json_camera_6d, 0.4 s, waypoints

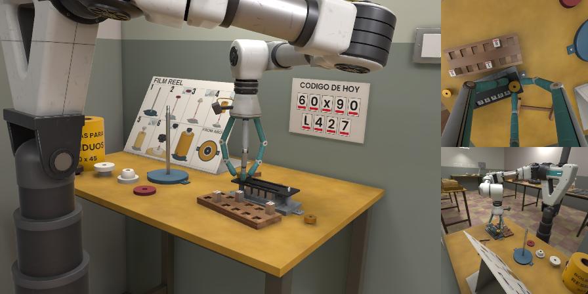R 56 66 1048, -3 97 23, 0 -23 97, 33, tips 0 -23 200, 20 12 199, -20 11 199. Base. Camera 1162, 3 -97 -23
{"arm": {"position": [0.056, 0.066, 1.048], "rotation": [-1.000, -0.028, -0.006, 0.000, -0.226, 0.974], "gripper": 0.033, "thumb": [0.000, -0.023, 0.200], "index": [0.020, 0.012, 0.199], "middle": [-0.020, 0.011, 0.199]}, "base": [0.000, 0.000, 0.000]}

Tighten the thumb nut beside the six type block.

{"arm": {"position": [0.055, 0.067, 1.048], "rotation": [-0.999, -0.018, -0.051, -0.046, -0.226, 0.973], "gripper": 0.030, "thumb": [0.000, -0.020, 0.200], "index": [0.018, 0.010, 0.199], "middle": [-0.018, 0.010, 0.199]}, "base": [0.000, 0.000, 0.000]}
